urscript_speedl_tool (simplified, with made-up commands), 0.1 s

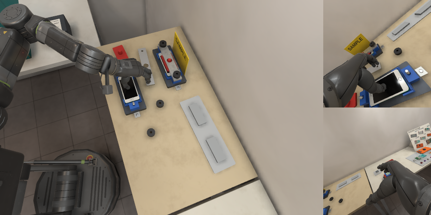R -127 361 -249, 35 60 72, 92 -7 -39, 96, tips 15 -12 123, 21 106 124, 4 106 125, -13 107 122, -28 104 102. L -78 628 352, 9 100 2, -94 9 -34, 66, tips 16 -6 124, 24 -87 125, 6 -87 125, -10 -41 66, -22 -40 59. Camera 1525, 3 93 37, 100 -3 0

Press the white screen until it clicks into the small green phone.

right: speedl(in_tool([0.000, 0.000, 0.000, 0.00, 0.00, 0.00]), a=5)
right: rq_move(0)
right: set_thumb([0.000, 0.000, 0.000])
right: set_index([0.000, 0.000, 0.000])
right: set_middle([0.000, 0.000, 0.000])
right: set_ring([0.000, 0.000, 0.000])
right: set_little([0.000, 0.000, 0.000])
left: speedl(in_tool([-0.004, -0.002, -0.048, 0.00, 0.00, 0.00]), a=5)
left: rq_move(79)
left: set_thumb([0.000, 0.000, 0.000])
left: set_index([0.000, 0.000, 0.000])
left: set_middle([0.000, 0.000, 0.000])
left: set_ring([0.000, 0.000, 0.000])
left: set_little([0.000, 0.000, 0.000])
